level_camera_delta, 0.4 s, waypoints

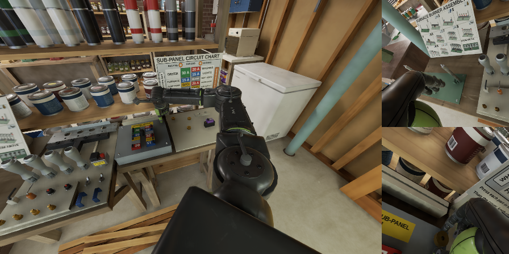R -177 451 613, -1 100 -1, -17 1 98, 15, tips 14 25 124, 15 67 125, 6 43 74, -10 40 66, -22 39 59. L -550 212 61, 0 100 0, 88 0 -48, 96, tips 15 12 123, 21 -106 124, 4 -106 125, -13 -107 122, -28 -104 102. Base. Head -61 40. Camera 1357, 0 64 77, 100 0 0

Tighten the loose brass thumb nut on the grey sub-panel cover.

R497500498500500500485t501515496i502482496m500500499r500500499l501500499 L500500500500500500500 B500500500
